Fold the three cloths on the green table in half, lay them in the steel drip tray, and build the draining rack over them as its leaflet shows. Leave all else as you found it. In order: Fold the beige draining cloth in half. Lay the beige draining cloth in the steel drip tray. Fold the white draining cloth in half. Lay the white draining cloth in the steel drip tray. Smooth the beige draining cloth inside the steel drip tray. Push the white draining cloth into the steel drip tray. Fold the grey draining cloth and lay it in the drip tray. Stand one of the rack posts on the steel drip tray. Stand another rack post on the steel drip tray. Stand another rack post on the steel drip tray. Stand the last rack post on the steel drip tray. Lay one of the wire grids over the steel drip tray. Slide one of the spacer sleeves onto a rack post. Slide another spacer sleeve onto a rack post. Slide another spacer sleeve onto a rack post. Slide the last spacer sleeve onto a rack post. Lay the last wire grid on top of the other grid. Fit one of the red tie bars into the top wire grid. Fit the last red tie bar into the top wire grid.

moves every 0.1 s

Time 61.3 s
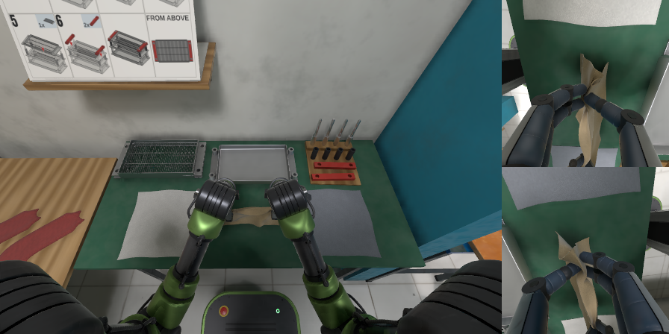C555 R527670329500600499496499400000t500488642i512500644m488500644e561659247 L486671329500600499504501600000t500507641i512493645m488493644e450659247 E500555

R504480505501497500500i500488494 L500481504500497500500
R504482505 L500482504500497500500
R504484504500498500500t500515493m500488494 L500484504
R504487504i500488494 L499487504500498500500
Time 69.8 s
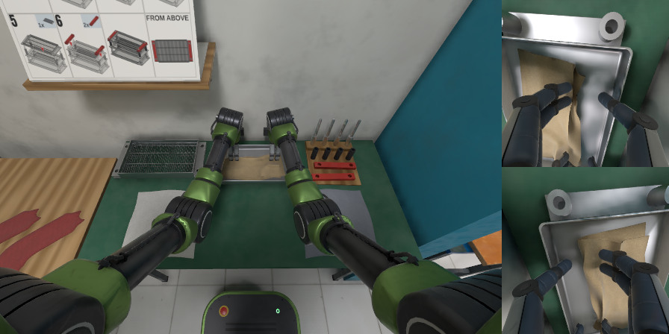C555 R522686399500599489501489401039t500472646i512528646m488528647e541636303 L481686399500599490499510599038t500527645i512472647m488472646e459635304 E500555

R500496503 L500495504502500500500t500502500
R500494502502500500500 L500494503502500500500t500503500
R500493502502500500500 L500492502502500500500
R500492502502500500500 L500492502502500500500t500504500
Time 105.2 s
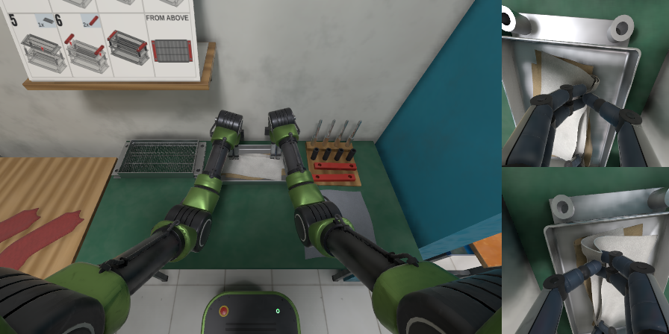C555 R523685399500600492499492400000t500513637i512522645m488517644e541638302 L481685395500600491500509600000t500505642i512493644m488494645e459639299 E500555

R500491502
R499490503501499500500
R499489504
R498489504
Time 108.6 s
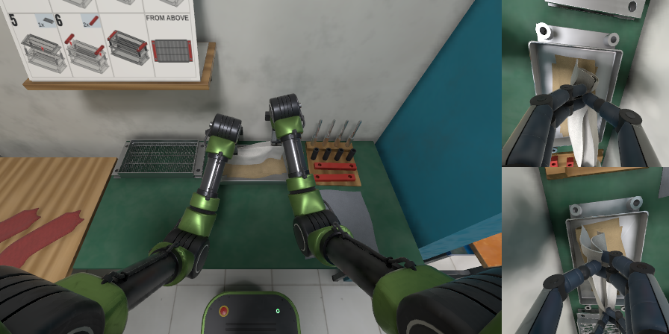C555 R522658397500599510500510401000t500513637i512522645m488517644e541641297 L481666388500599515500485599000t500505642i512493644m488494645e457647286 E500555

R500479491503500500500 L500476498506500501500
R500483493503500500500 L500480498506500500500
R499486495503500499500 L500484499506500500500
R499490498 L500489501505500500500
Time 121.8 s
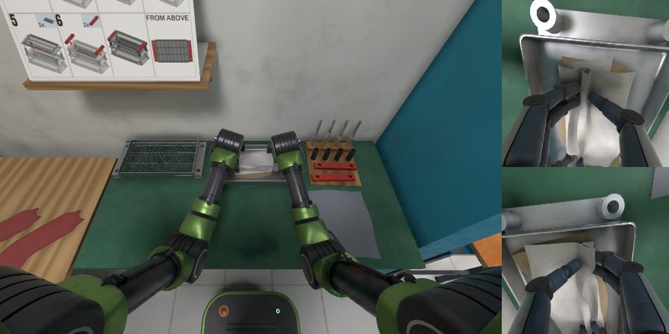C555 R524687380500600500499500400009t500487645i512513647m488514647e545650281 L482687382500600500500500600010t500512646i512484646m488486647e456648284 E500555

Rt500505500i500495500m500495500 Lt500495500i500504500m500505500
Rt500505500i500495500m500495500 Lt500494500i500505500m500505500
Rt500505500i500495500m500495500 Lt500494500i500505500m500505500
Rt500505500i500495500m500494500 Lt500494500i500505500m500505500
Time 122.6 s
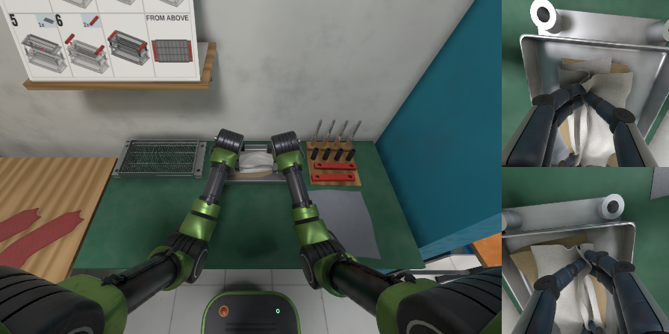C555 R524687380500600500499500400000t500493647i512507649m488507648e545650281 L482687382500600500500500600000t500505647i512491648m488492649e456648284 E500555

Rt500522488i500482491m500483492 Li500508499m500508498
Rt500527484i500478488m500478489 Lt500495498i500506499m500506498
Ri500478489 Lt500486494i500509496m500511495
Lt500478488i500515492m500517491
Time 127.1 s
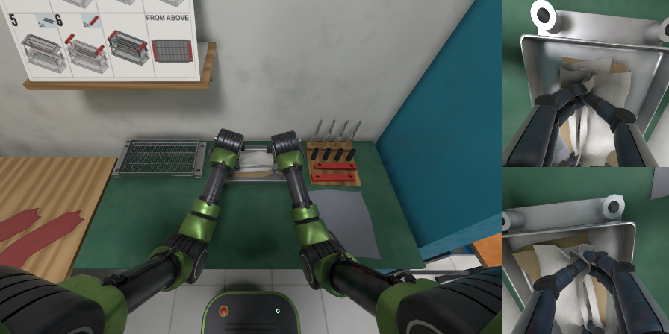C555 R524685380500600501499501400000t500494646i512505648m488505647e545650280 L482686383500600502500498600000t500505646i512494647m488495648e456648283 E500555

R499481504506500500500 L499480502506500500500
R499478504507499500500 L499477502507499500500
R499476503508499500500 L499475502508499500500
R500473503509500500500 L500473501508500500500
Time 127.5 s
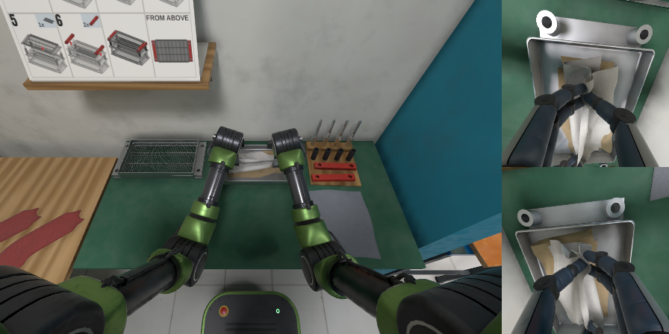C555 R524679382500600509500509400000t500494646i512505648m488505647e545651280 L482679384500600510500490600000t500505646i512494647m488495648e456649282 E500555

R500471502509500500500 L500470500508500500500
R500468500508500500500 L500467499508500500500
R500465498507500500500 L500464497507500500500
R500462496506500500500 L500462496506500500500
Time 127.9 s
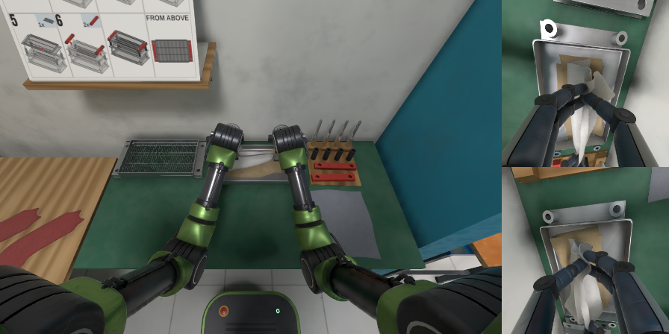C555 R524668383500598519500519402000t500494646i512505648m488505647e545651279 L482668384500598519500481598000t500504646i512494647m488495648e456650281 E500555

R499460496506500500500 L500460495506500500500
R499461494506500500500 L500462493506500500500
R499465493506500500500 L500465491506500500500
R499472489503500499500 L499472487
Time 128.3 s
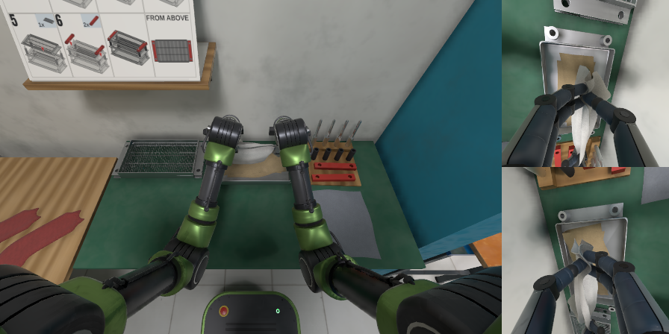C555 R524657382500597525500525403000t500494646i512505648m488505647e544651279 L482657383500597525500475597000t500504646i512494647m488495648e457650281 E500555

R499477484500500499500 L499477482500500500500
R498482475498500500500 L498482473498500500500
R498484467497500500500 L498485466497500500500
R498488460496500500500 L498488459496500501500
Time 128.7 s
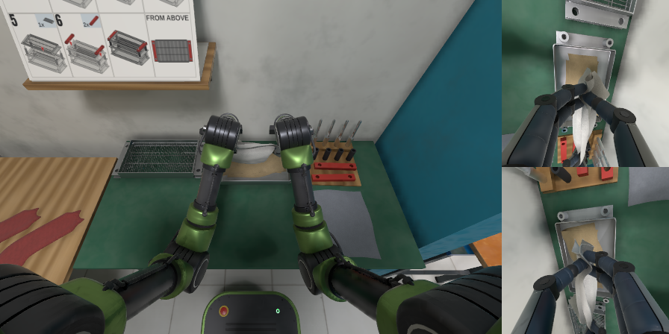C555 R524649376500597526500526403000t500494646i512505648m488505647e544651278 L481649376500597526500474597000t500504646i512494647m488495648e457651278 E500555

R498490457496500500500 L498490456496500501500
R498493458496500500500 L498493457496500500500
R498496461496500500500 L498496460496500500500
R498498464 L498498463496500500500
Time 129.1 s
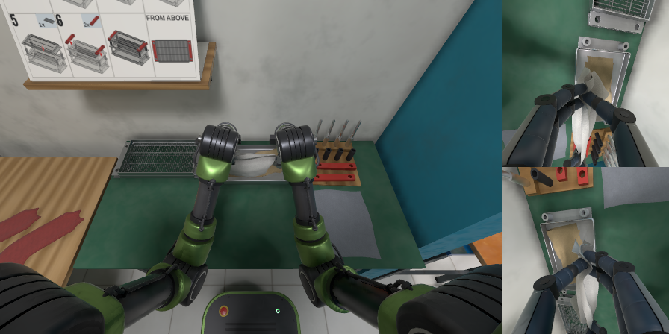C555 R523646361500598521500521402000t500494646i512505648m488505647e544654272 L481646361500598522500478598000t500504646i512494647m488495648e456653272 E500555

R498500465497500500500 L498499465
R498500466497500500500 L497500466497500500500
R498500468497500500500 L498500467497500500500
R498500470497500500500 L498501470497500500500
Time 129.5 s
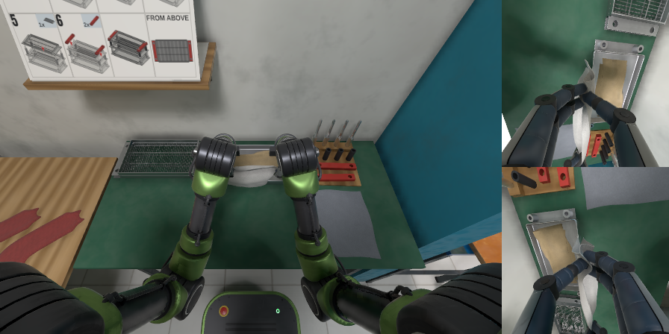C555 R522646349500598518500518402000t500494646i512505648m488505647e545655265 L480646349500598519500481598000t500504646i512494647m488495648e454655266 E500555

R498501472497500500500 L498502472497500500500
R498502474497500500500 L498502474
R498502476 L498502476498500500500
R499501479498500500500 L499501479498500500500
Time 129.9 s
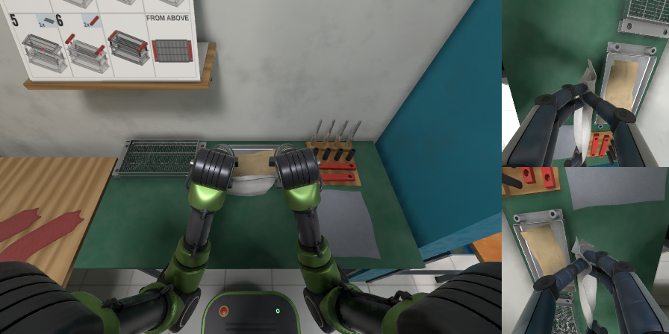C555 R522647341500599516500516401000t500494646i512505648m488505647e547657260 L480647340500599516500484599000t500504646i512494647m488495648e452656260 E500555

R499501482 L499501483
R499500488 L499501488
L499500494499500500500
hold
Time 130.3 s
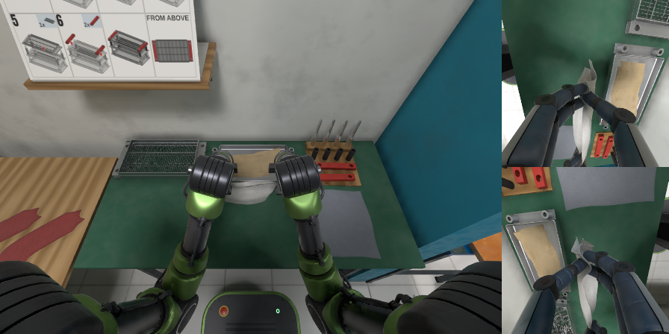C555 R528648340500599514500514401000t500494646i512505648m488505647e554658261 L486648339500599515500485599000t500504646i512494647m488495648e458658262 E500555

R500500499
hold
hold
hold
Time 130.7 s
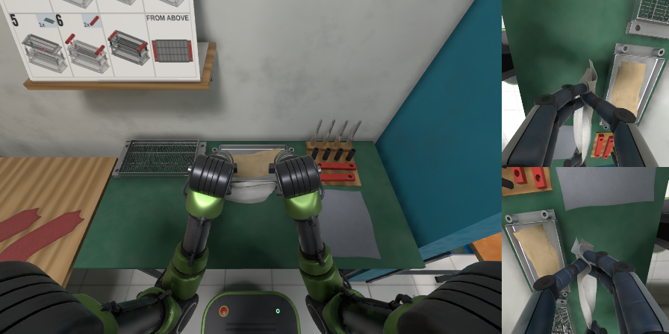C555 R521647336500599514500514401000t500494646i512505648m488505647e548657257 L479647336500599514500486599000t500504646i512494647m488495648e451657258 E500555

hold
hold
hold
hold
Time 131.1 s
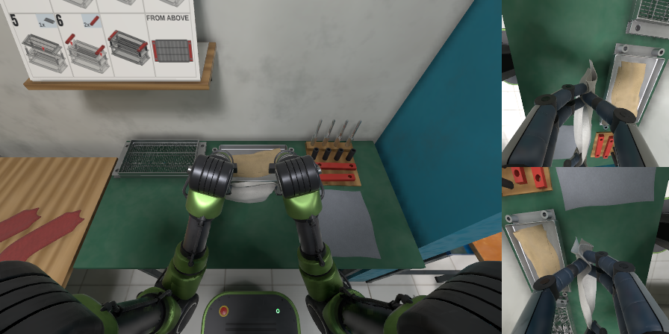C555 R521647336500599514500514401000t500494646i512505648m488505647e548657257 L479647336500599514500486599000t500504646i512494647m488495648e451657258 E500555

hold
hold
hold
hold
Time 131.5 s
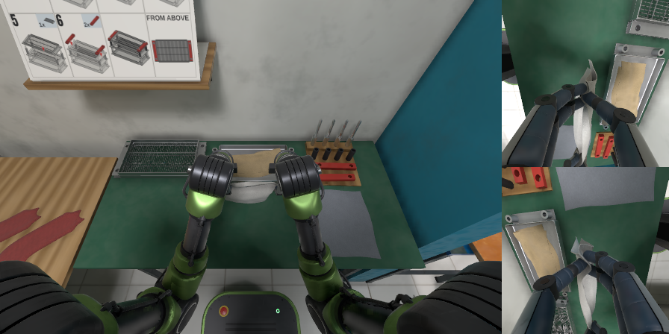C555 R521647336500599514500514401000t500494646i512505648m488505647e548657257 L479647336500599514500486599000t500504646i512494647m488495648e451657258 E500555

hold
R500499498 L500500498
R499499493499500500500 L500500493
R499500487498500500500 L500500487499500500500
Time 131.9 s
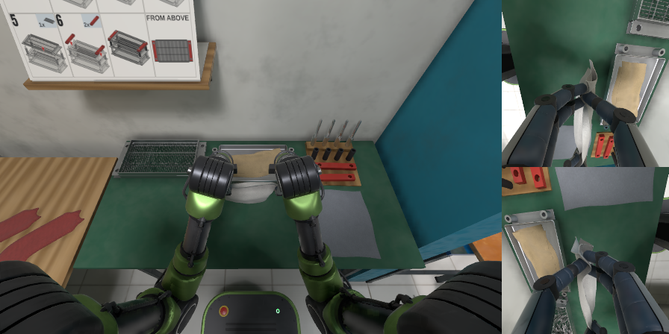C555 R521647335500599514500514401000t500494646i512505648m488505647e548657257 L479647335500599514500486599000t500504646i512494647m488495648e451657258 E500555

R499501482497500500500 L500500482498500500500
R499501480497500500500 L499501480497500500500
R499502479497500500500 L499502480496500500500
R499503480496500500500 L499503480496500500500
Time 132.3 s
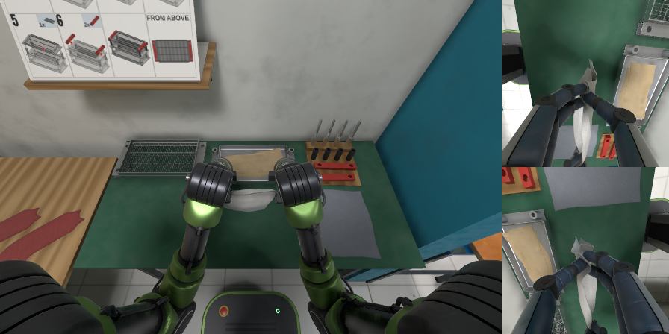C555 R528649332500599510500510401000t500494646i512505648m488505647e555659258 L486649332500599510500490599000t500504646i512494647m488495648e456658258 E500555

R499504481496500500500 L499505481496500500500
R499505482495500500500 L499505482496500500500
R499507483495500500500 L499507484495500500500
R499507486495500500500 L499508486495500500500
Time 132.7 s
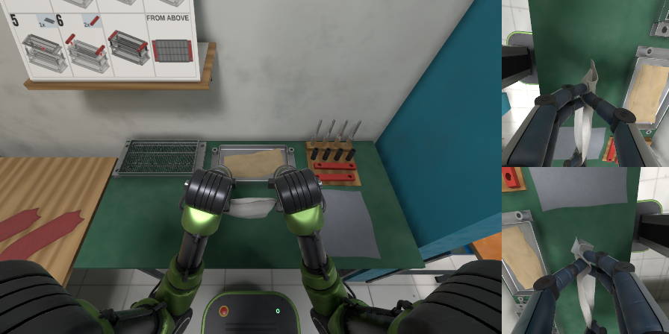C555 R528651326500600505500505400000t500494646i512505648m488505647e557659255 L486651326500600506500494600000t500504646i512494647m488495648e455659255 E500555

R499508489495500500500 L499509490495500500500
R500510492495500500500 L500509493495500500500
R500512497 L500511497
R500515501 L500514500498500500500
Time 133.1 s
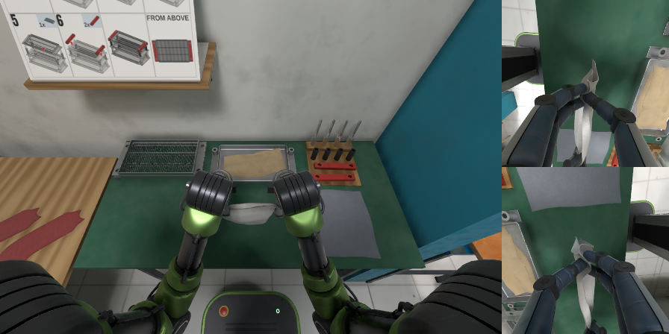C555 R527655324500600500500500400000t500494646i512505648m488505647e558659253 L486655324500600501500499600000t500504646i512494647m488495648e454659254 E500555

R500517505 L500517504
R500520507 L500520508
R500521510 L500521510
R500521511 L500521512
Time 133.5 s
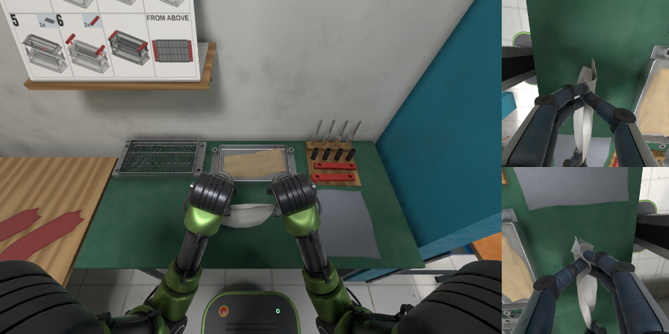C555 R527661327500600500500500400000t500494646i512505648m488505647e559659250 L486661327500600500501500600000t500504646i512494647m488495648e452659251 E500555

R500519512500500500500 L500520512500500500500
R500518513499500500500 L500518513499500500500
R500517515 L500517514
R500516516 L500516516499500500500
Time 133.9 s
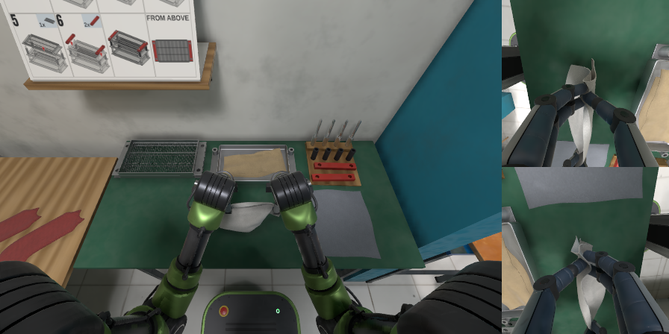C555 R527668332500600498500498400000t500494646i512505648m488505647e559659250 L486668332500600499501501600000t500504646i512494647m488495648e452659251 E500555

R500515516499500500500 L500516516
R500515516 L500515517499500500500
R501515516499500500500 L500514517
R500515517499500500500 L500514517499500500500
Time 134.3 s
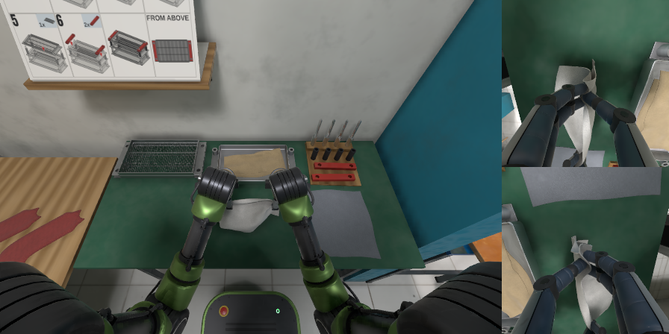C555 R521672334500600497500497400000t500494646i512505648m488505647e552658250 L479672335500600497500503600000t500504646i512494647m488495648e446658250 E500555

R500515516 L500515516
R500515515499500500500 L500515515499500500500
R500514514499500500500 L500514514499500500500
R500514514499500500500 L500514514499500500500
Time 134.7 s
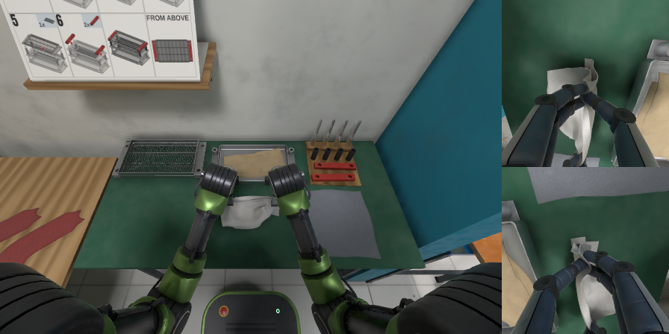C555 R520677339500600495500495400000t500494646i512505648m488505647e551658253 L479677339500600496500504600000t500504646i512494647m488495648e447658253 E500555

R500513514499500500500 L500514513499500500500
R501513513499500500500 L500513513499500500500
R501513512499500500500 L500512512499500500500
R500512512499500500500 L500512512499500500500
